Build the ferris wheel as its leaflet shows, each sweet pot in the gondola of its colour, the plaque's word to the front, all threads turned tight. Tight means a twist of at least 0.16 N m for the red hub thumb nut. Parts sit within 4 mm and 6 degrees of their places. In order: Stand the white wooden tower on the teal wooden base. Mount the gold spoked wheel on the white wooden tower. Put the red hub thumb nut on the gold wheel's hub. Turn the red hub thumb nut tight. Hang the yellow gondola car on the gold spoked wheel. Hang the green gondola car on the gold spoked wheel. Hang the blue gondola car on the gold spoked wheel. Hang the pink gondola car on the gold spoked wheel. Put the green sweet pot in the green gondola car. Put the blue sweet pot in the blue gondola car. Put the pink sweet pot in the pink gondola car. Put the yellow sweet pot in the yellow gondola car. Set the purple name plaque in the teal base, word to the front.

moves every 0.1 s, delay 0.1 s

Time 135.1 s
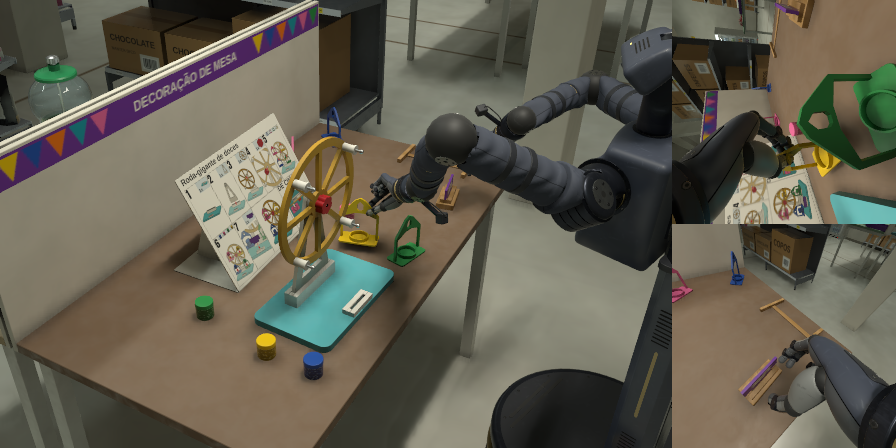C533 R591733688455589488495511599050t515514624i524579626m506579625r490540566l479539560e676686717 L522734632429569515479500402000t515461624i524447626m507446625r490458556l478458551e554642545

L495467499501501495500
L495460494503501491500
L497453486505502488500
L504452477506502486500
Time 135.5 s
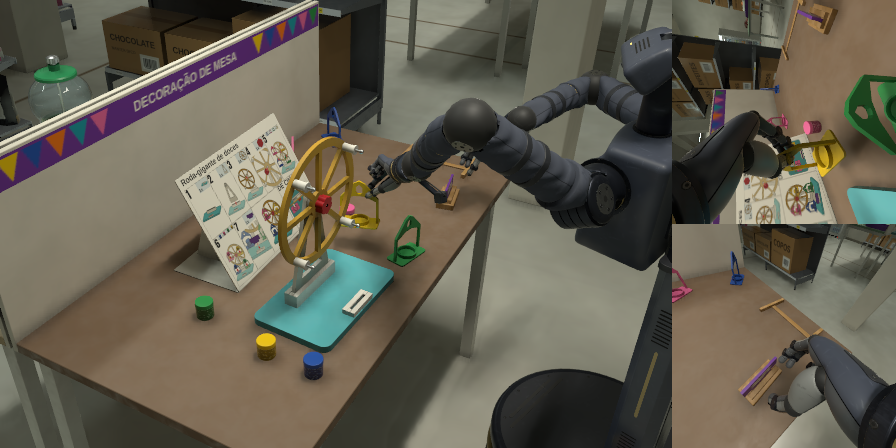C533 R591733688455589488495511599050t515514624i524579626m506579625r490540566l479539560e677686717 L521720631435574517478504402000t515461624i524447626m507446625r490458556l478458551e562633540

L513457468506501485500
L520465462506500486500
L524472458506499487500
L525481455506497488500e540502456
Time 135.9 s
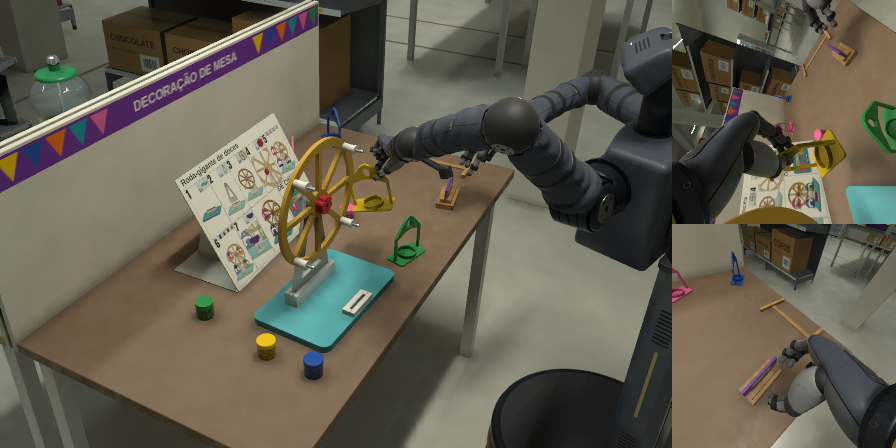C533 R591733688455589488495511599050t515514624i524579626m506579625r490540566l479539560e677686717 L527702619452583526478518404000t515461624i524447626m507446625r490458556l478458551e577627523

L524489452505496489500e541507457
L518502450504493491500e540510463
L510513449503488494500
L498523457500485498500
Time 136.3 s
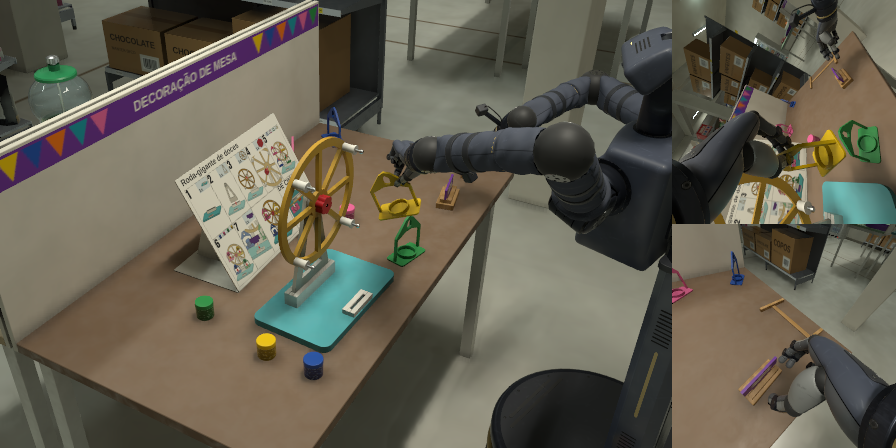C533 R591733688455589488495511599050t515514624i524579626m506579625r490540566l479539560e677686717 L536696601462587532486528405000t515461624i524447626m507446625r490458556l478458551e595630504

L487529468496483501500
L482528479494484503500
L484522487494486505500t508461478m497519489r500499500
L489514493494490505500
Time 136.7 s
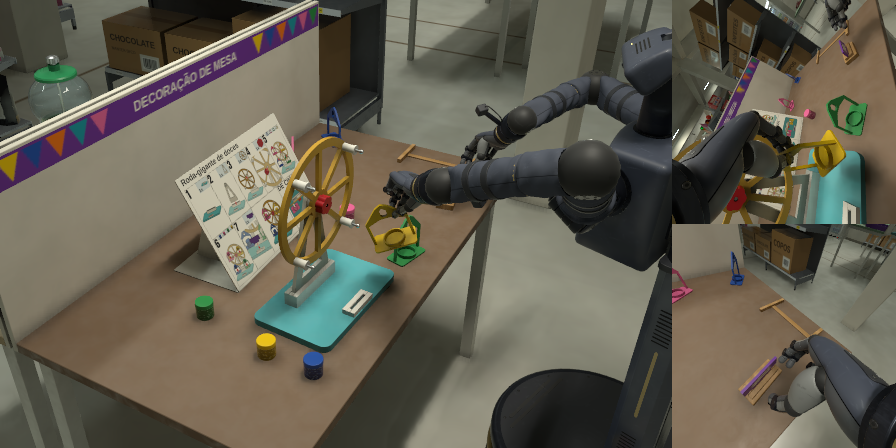C533 R591733688455589488495511599050t515514624i524579626m506579625r490540566l479539560e677686717 L533707584457588521510528404000t515461624i524447626m507446625r490458556l478458551e600633498

L494508496495493503500
L496504498497496502500
L498502499499497501500
L499501500
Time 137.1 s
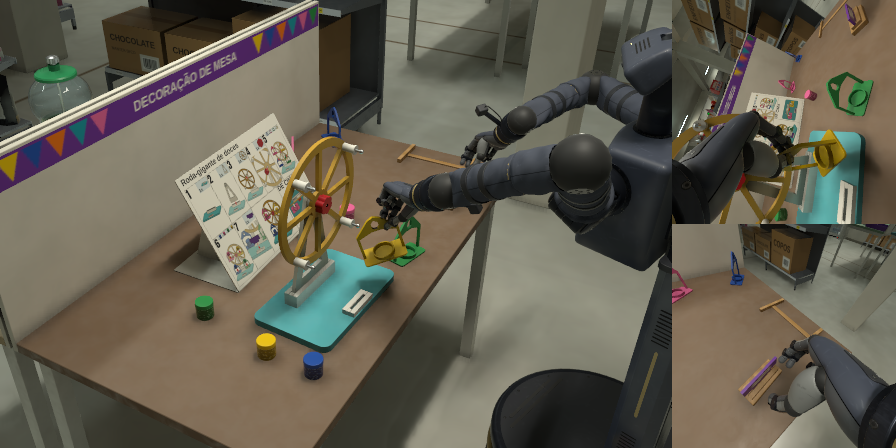C533 R591733688455589488495511599050t515514624i524579626m506579625r490540566l479539560e676686717 L529712581451586510520522404000t515461624i524447626m508446625r490457556l478458551e598632501

L500500500
hold
hold
B500500502
B500500512
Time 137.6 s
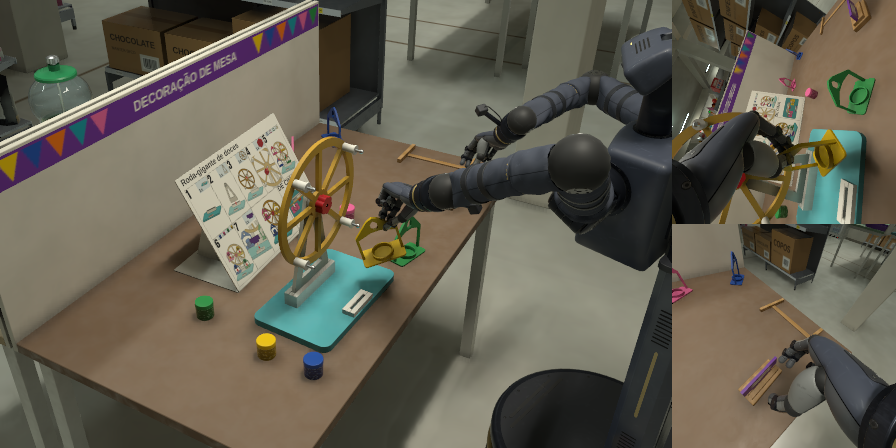C533 R591733688455589488495511599050t515514624i524579626m506579625r490540566l479539560e676686717 L529712581450586509521522405000t515461624i524447626m508446625r490457556l478458551e598632501

B500500530
R499500499 L500500498 B500500547
B500500558
R499500498 L500500498 B500500563
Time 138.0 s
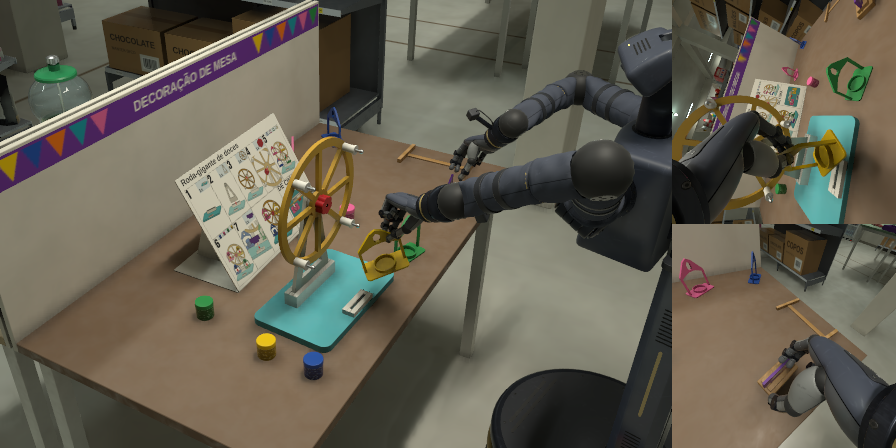C533 R581733679456588483485511598050t515514624i524579626m506579625r490540566l479539560e666686717 L530712566450586504530522407000t515461624i524447626m508446625r490457556l478458551e605632495

B500500563
Lt508461478m497520488 B500500556
B500500543
B500500525
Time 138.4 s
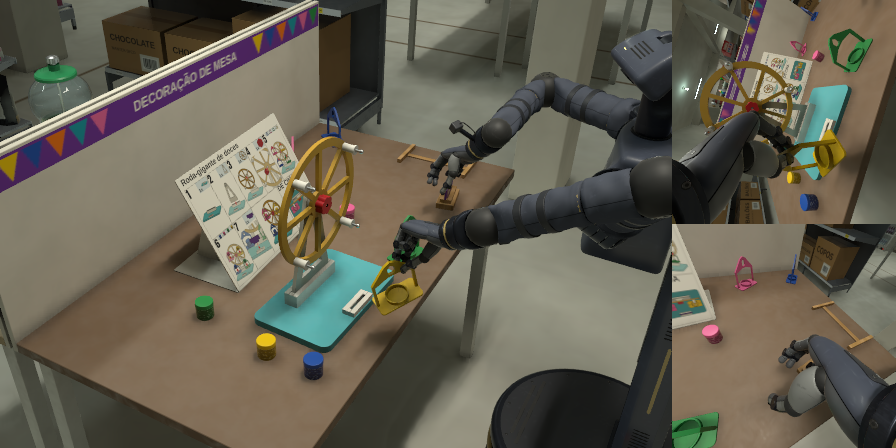C533 R566733660460589476468511594050t515514624i524579626m506579625r490540566l479539560e642686713 L536712540450586495546522414000t515461624i524447626m507446625r490457556l478458551e623632483

R501500502
L500499503499500500500
hold
hold
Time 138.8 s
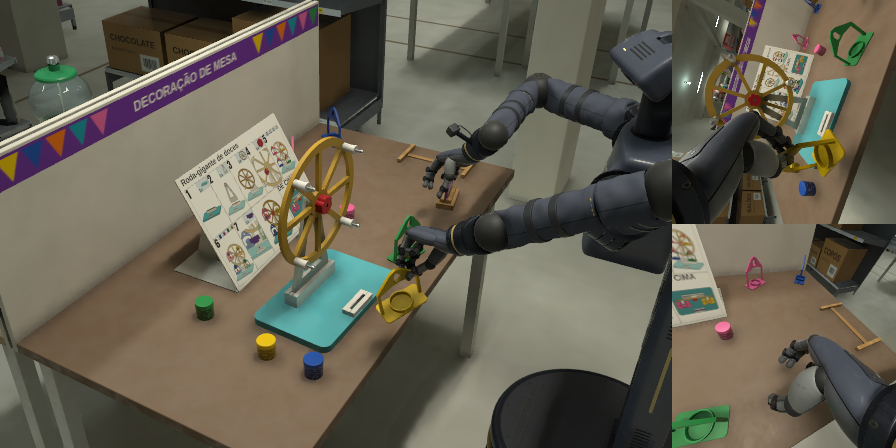C533 R564733657461589475466511593050t515514624i524579626m506579625r490540566l479539560e637686711 L537712536450586493549522415000t515461624i524447626m506446625r490457556l478458551e628632481

hold
L490499494502500501500
L478498488505501503500
L466498481508501505500
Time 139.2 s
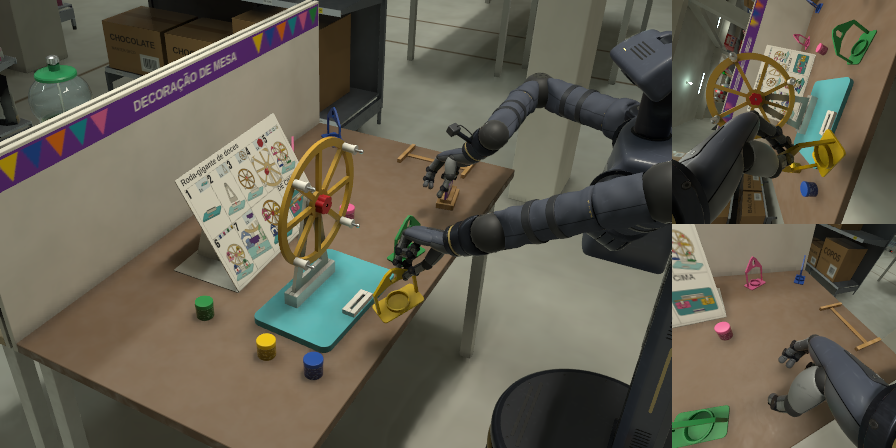C533 R564733657461589475466511593050t515514624i524579626m506579625r490540566l479539560e637686711 L536711536449586494548523416000t515461624i524447626m506446625r490457556l478458551e627632481

L458498476510501507500
L454500475512501509500i493523488m499519488
L453503477512500511500
L461507486510499510500
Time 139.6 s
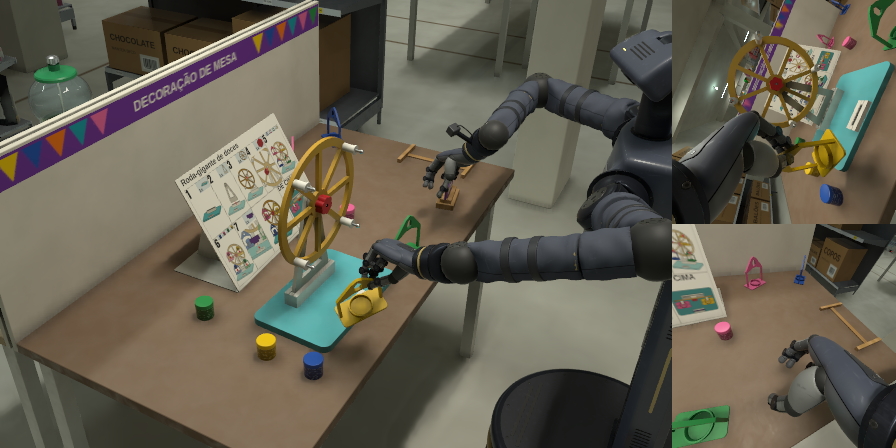C533 R564733657461589475466511593050t515514624i524579626m506579625r490540566l479539560e637686711 L516711526439579509543542420000t515461624i525447626m506446625r490457556l478458551e622651470

L471509496507499509500
L477510500506499508500
L481509503505498507500
L490507511502497506500
